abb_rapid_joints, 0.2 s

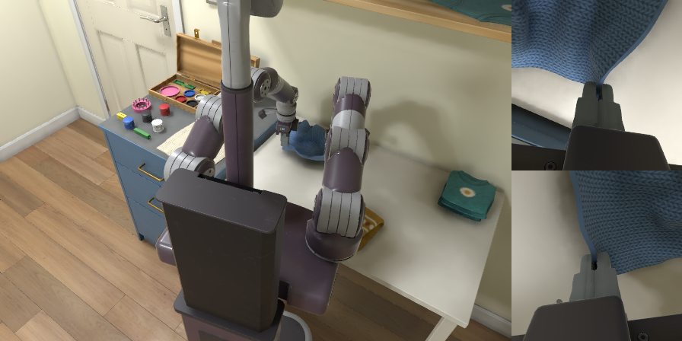R joints -8 61 -2 78 0 38 -96, 577 -111 816, 8 2 -100, 97 25 8, 3. L joints -12 54 18 59 -1 45 -75, 585 85 819, 7 0 -100, -100 -5 -7, 4. Torso joints 665. Base. Camera -546 -213 1751, 69 25 -68, 35 -94 0
T_ROB_R: MoveAbsJ [-8.5,61.1,-1.6,77.6,0.5,38.3,-96.2], vmax, fine, tool0;
T_ROB_R: g_MoveTo 3.4;
T_ROB_L: MoveAbsJ [-11.6,54.2,18.4,58.6,-1.3,44.6,-74.9], vmax, fine, tool0;
T_ROB_L: g_MoveTo 4.0;
Set_torso [664.6];
Set_base [0.0,0.0,0.0];

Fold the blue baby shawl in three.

T_ROB_R: MoveAbsJ [-8.6,59.8,-1.6,78.5,0.5,39.4,-95.0], vmax, fine, tool0;
T_ROB_R: g_MoveTo 0.0;
T_ROB_L: MoveAbsJ [-11.5,53.4,18.2,59.0,-1.3,45.5,-75.0], vmax, fine, tool0;
T_ROB_L: g_MoveTo 6.6;
Set_base [-0.1,0.0,0.0];
